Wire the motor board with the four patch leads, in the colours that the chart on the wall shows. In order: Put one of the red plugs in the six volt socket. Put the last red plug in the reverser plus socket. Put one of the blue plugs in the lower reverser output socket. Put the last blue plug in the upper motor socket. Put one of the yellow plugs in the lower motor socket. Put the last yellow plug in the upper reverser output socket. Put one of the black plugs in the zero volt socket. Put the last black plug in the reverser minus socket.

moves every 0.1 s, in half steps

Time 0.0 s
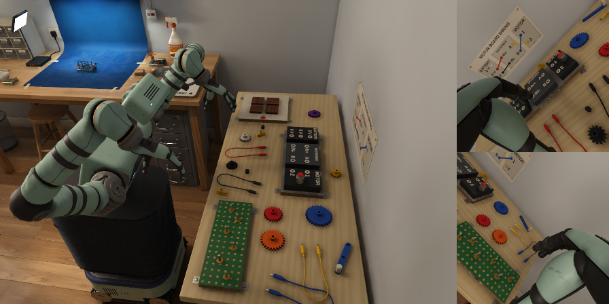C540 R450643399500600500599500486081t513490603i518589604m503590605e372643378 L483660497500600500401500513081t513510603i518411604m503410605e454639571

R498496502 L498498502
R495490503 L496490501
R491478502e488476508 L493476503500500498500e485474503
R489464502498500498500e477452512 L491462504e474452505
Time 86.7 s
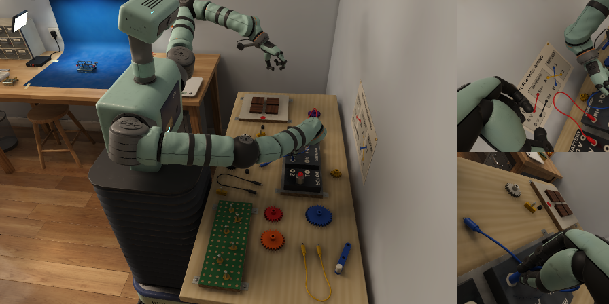C540 R550706484500600501480500598000t512536604i521544606m505542603e502647420 L539646538523596481426529561014t514479591i514441592m505464563e452602600

R498514498
R498506500
R498504500
hold
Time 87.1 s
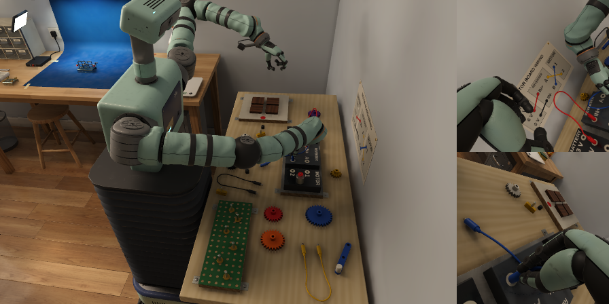C540 R551706484500600500479500598000t512536604i521544606m505542604e502647419 L540646539522596481426529561014t514479591i514441592m505464563e452603600

hold
hold
hold
hold
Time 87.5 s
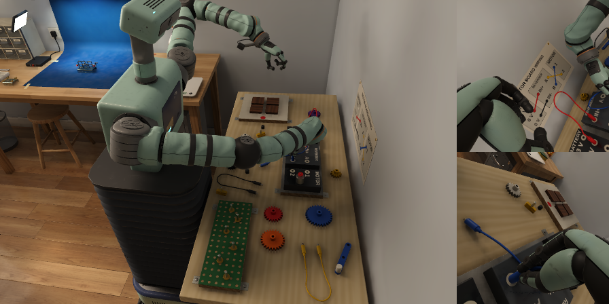C540 R551706484500600500479500598000t512536604i521544606m505542603e502646419 L539646539523596481426529561014t514479591i514441592m505464563e451602600

R498498500
R498494498
R500494498t501507498
Rt502508497m500499500
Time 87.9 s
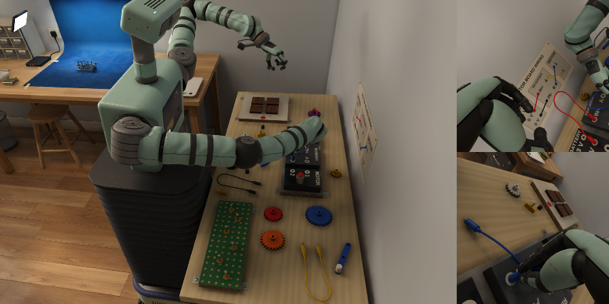C540 R551705484500600500479500598000t512536604i521544606m505542604e502646418 L540646539523596481426529561014t514479591i514441592m505464563e451602600

R498504500t502509497i498493498
R496512499t502510496i498492497m499498499
hold
Rt502513495i497492497m500498499
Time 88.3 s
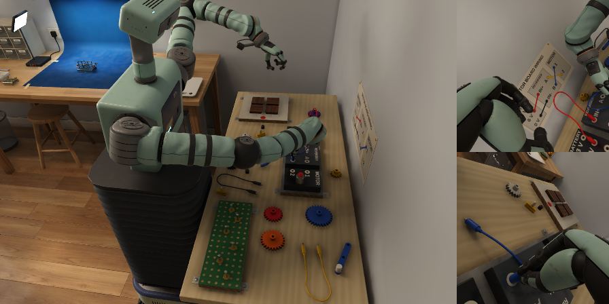C540 R550706484500600500479500598000t511537604i520539605m505541602e502647419 L539646539523596481426529561014t514479591i514441592m505464563e451602600

R500502500t503512496i498495498m500498500
R500496500t502506498i499499499m501501501e502492502
hold
hold
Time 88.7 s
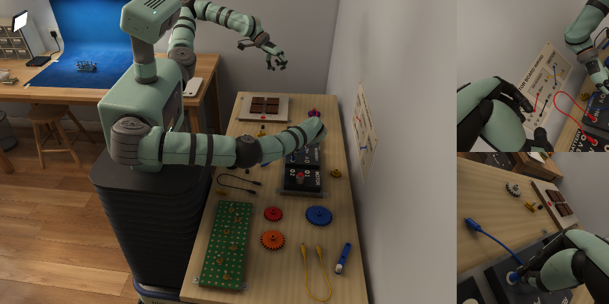C540 R551706484500600500479500598000t511537604i520539604m505542603e502646419 L540646539523596481426529561014t514479591i514441592m505464563e451602600

Rt502507497m500499500
Rt502508497i499498499
R498496500t502509497i499497499m500498500
Rt502511497
Rt503511496i498497498m500497499
R496498499t503513495i498495498m500496498
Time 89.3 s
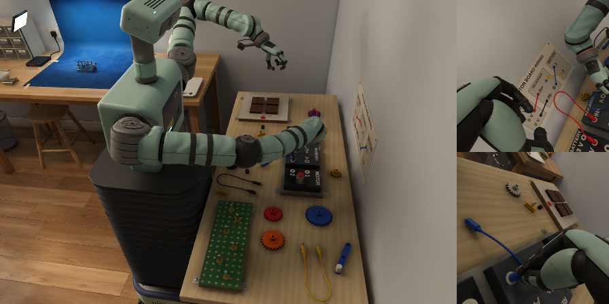C540 R551705484500600500479500598000t511538604i520540605m505542604e502645418 L539646539523596481426529561014t514479591i514441592m505464563e451602600

Rt503513495m500495498
Rt502508497i499498499m500498499
R498498502t501495500i500507501m500507501
Rt501485500i501516501m501515501
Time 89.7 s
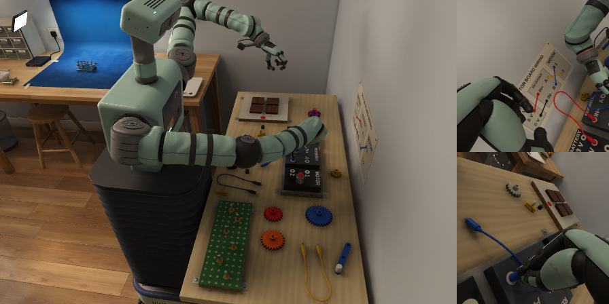C540 R551705483500600500479500598000t511537604i520540605m505543603e502645418 L539646539523596481426529561014t514479591i514441592m505464563e451602600

Rt501483501i500519501m500516502
Rt501486501i500520500m500517502
Ri499519499m500515502
Ri499518500m501515503
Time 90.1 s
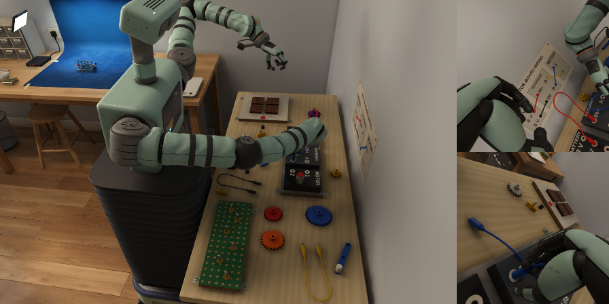C540 R551705482500600500479500598020t513521605i521554603m504554603e502645418 L539646538523596482426529561014t514479591i514441592m505464563e451602600

Ri499518500m501515503
Ri499503501m501504502
Ri500495501m500496500
Ri500492502m500493500
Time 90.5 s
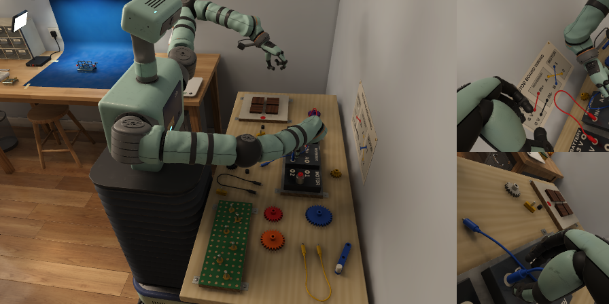C540 R551706484500600500479500598029t513521605i520562605m506562606e502645419 L540646539523596481426529561014t514479591i514441592m505464563e451602600

R495494493
R487490495
R476486495
R468478496
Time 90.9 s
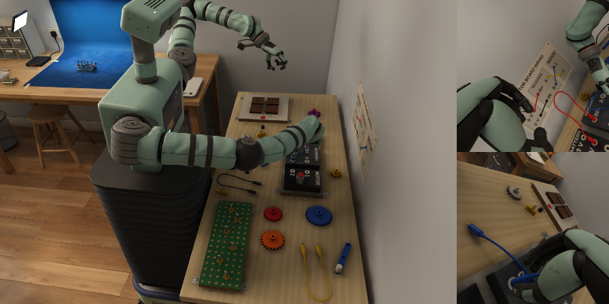C540 R549704483500600500479500598025t513521605i520558606m505558605e503644415 L539646539523596481426529561014t514479591i514441592m505464563e451602600

R465470493
R465462493
R469456494
R478468496
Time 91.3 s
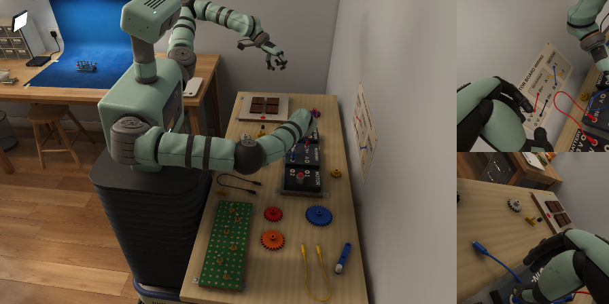C540 R541696482501600500479500598025t513521605i520558606m505558605e503639405 L539646539523596481426529561014t514479591i514441592m505464563e451602600

hold
hold
R498498498
hold
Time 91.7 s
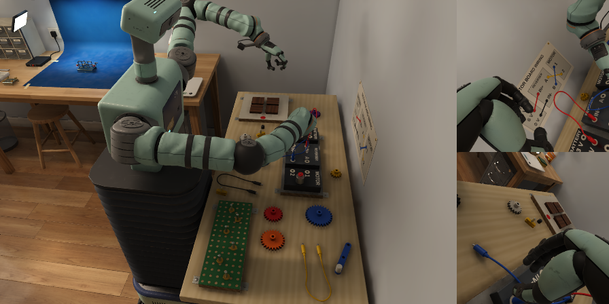C540 R541696482500600500479500598025t513521605i520558606m505558605e503638405 L540646539523596481426529561014t514479591i514441592m505464563e451602600

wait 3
Ri500501500
Rt500495501i500507501m499494496
Rt500484501i498518501m499482483
Rt500474499i495526499m499479469
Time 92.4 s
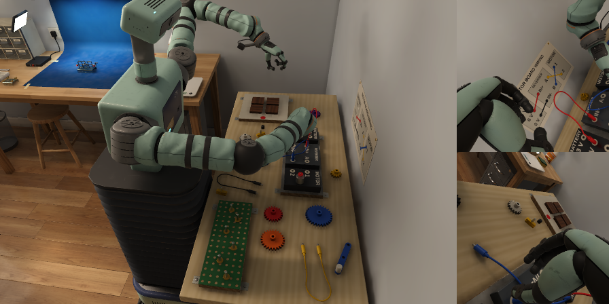C540 R541696482500600500479500598030t512516606i519565607m505551601e503638405 L539646539523596481426529561014t514479591i514441592m505464563e451602600

Rt500474497i494524497m500485463
Ri497515497m500494476
Rt500490498i497506498m501499489
Rm501500496
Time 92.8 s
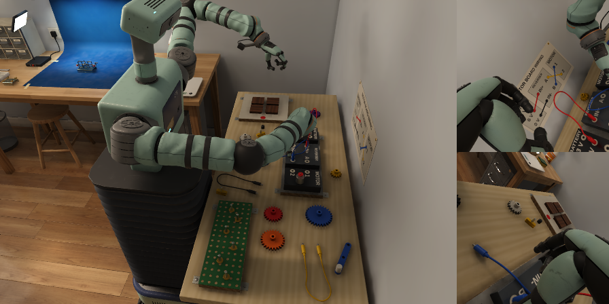C540 R541696482500600500479500598060t512490603i514589604m505536566e503638405 L539646539523596481426529561014t514479591i514441592m505464563e451602600

Rm501501496
hold
Rt500505501i499496501
R485498505500504502500t501510500i500489498
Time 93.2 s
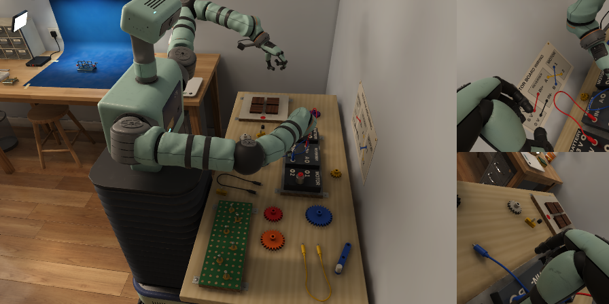C540 R541696482500600500480500598058t513491604i513587604m506537562e503638405 L539646539523596481426529561014t514479591i514441592m505464563e451602600

R469502514499508504500t500513495i500484490
R459518520499512506500t500514489i500486487e500498500
R456538524500516508500t499512487i500490489e499508504
R457550522500518510500t500511491i501490495
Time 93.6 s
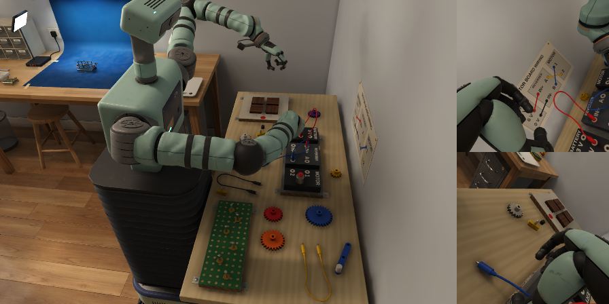C540 R532702487494600499490500600032t513508594i513568592m506537562e503638404 L539646539523596481426529561014t514479591i514441592m505464563e451602600

R459556520500518512500t501511495i501490498
R470550516500516510500t502510498i501495499
R485538505501512506500t501505499i501495500
R494520499500506502500
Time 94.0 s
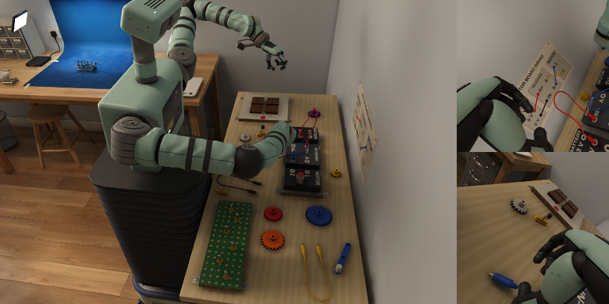C540 R527712490488599500501500600018t514518590i514560591m506537562e502644406 L539646539523596481426529561014t514479591i514441592m505464563e451602600

hold
R498498498500500500500
Rt500501500
hold
hold
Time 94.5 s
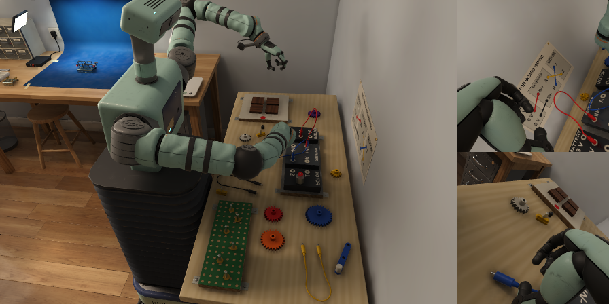C540 R527713490487599500501500600016t514519590i514558592m506537562e502644406 L539646539523596481426529561014t514479591i514441592m505464563e451602600

R494512499i500498500
R492528500t500501500i500499500
R492532500t500503499i500497499
R492532500t500502500i500501500
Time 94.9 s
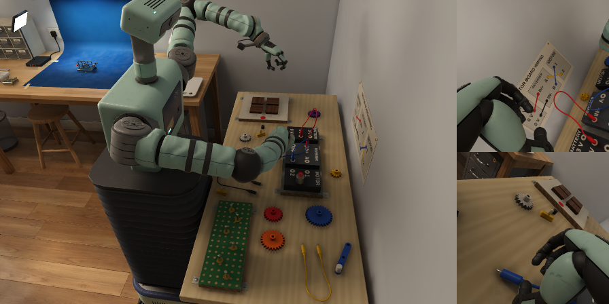C540 R526718490487599500501500600015t514520590i514557591m506537562e501648407 L539646539523596481426529561014t514479591i514441592m505464563e451602600

R494530501t500501500
R496528499e494518507
R496518497502500498500e497510505
R496506499e497508504
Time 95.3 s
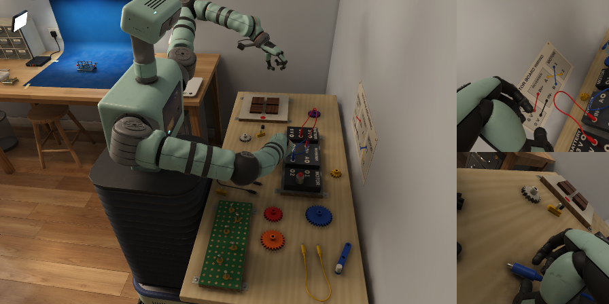C540 R525724490487599500501500600014t514521590i514558591m506537562e500652408 L539646539523596481426529561014t514479591i514441592m505464563e451602600

R498500500
hold
hold
R498498498t500502500i500497500
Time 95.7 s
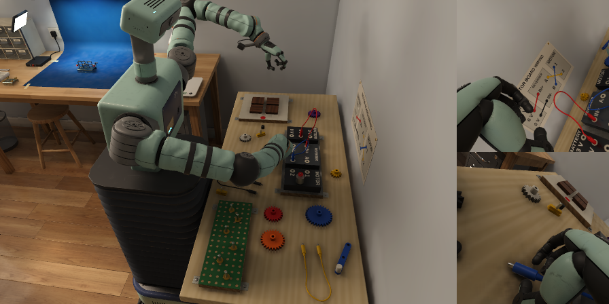C540 R525725491488599501501499600014t514521590i514558591m506537562e500653409 L539646539523596481426529561014t514479591i514441592m505464563e451602600

Rt500505500i500495500
hold
Rt501503500i501495500
Rt501502500i501495500
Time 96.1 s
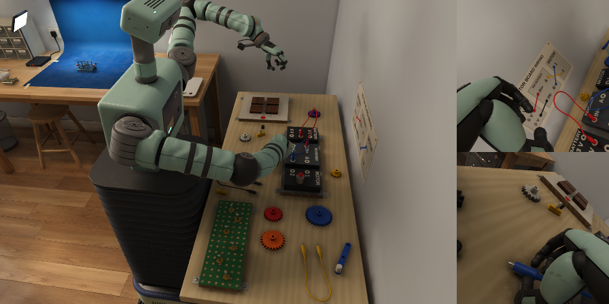C540 R526725490488599501501499600007t514525590i515553592m506537562e500653409 L539646539523596481426529561014t514479591i514441592m505464563e451602600

Ri501495500
Rt500502500i500495500
Rt500503500i500495500
Rt500499500i500499500
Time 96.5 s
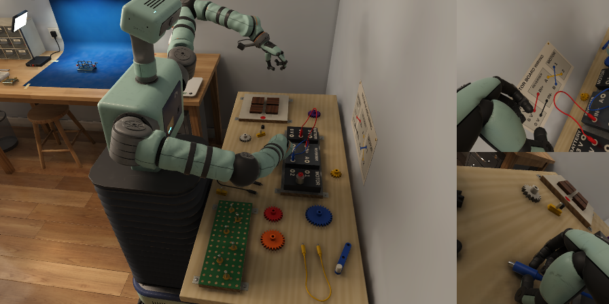C540 R526725490488599501501499600003t515527591i515548592m506537562e500653409 L539646539523596481426529561014t514479591i514441592m505464563e451602600

Rt500501499i500498498
Rt500504498i501496497m500500497
Rt500506497i501495497
hold
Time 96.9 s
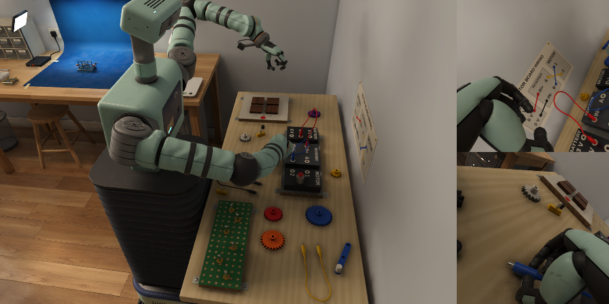C540 R526725490488599501501499600003t514527590i516547591m506537560e500653409 L539646539523596481426529561014t514479591i514441592m505464563e451602600

Rt501506498i501494498m500500497
Rt501507497i501493497
R498486498t502510496i502491495m500500497
R498472498498502500500i502491494m500500497
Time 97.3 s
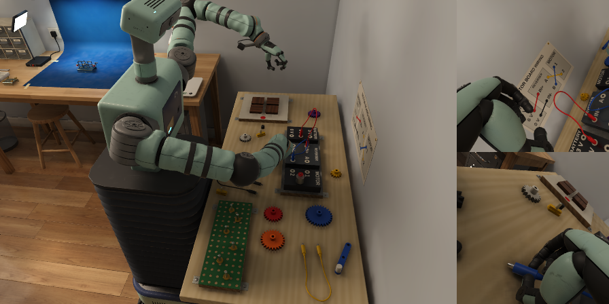C540 R526724490488599501501499600002t515528590i516547591m506537557e500652408 L539646539523596481426529561014t514479591i514441592m505464563e451602600

R501460496497506493500t502511495i502490494
R506450493495510487500t501511495m500500498
R508442491491514484500m500500498
R508442491491516482500e513402507
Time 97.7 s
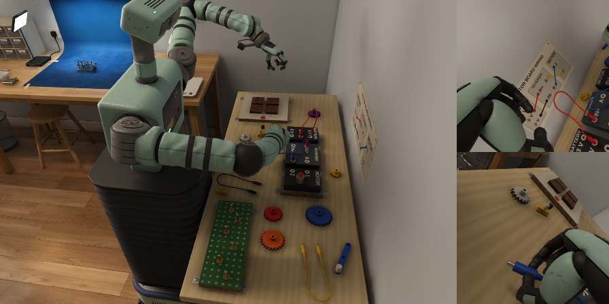C540 R527714489496600497509504600001t515528590i516547591m506537554e503639406 L539646539523596481426529561014t514479591i514441592m505464563e451602600

R510444490490518478500e506392520
R513446488489520475500e498390530
R515450487489520475500e491400535
R518458483487522475500e490434527
